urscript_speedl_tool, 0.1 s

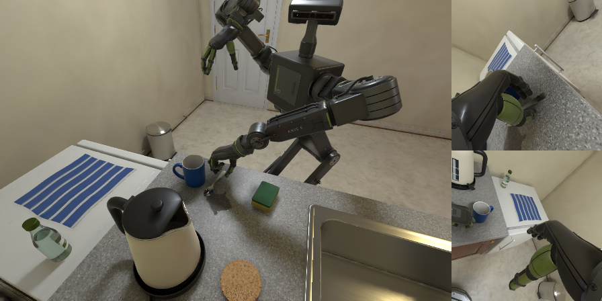R -15 230 774, 0 100 0, -91 0 -42, 96, tips 15 -12 123, 21 106 124, 4 106 125, -13 107 122, -28 104 102. L -13 530 542, -14 98 -13, 88 6 -48, 27, tips 15 -26 125, 23 -68 125, 6 -68 125, -10 -40 66, -22 -39 60. Camera 559, 0 62 78, 100 0 0

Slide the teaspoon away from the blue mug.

speedl(in_tool([0.000, 0.000, 0.000, 0.00, 0.00, 0.00]), a=5) # right
rq_move(0) # right
set_thumb([0.000, 0.000, 0.000]) # right
set_index([0.000, 0.000, 0.000]) # right
set_middle([0.000, 0.000, 0.000]) # right
set_ring([0.000, 0.000, 0.000]) # right
set_little([0.000, 0.000, 0.000]) # right
speedl(in_tool([-0.003, -0.001, 0.004, 0.00, 0.00, 0.00]), a=5) # left
rq_move(183) # left
set_thumb([0.000, 0.000, 0.000]) # left
set_index([0.000, 0.000, 0.000]) # left
set_middle([0.000, 0.000, 0.000]) # left
set_ring([0.000, 0.000, 0.000]) # left
set_little([0.000, 0.000, 0.000]) # left
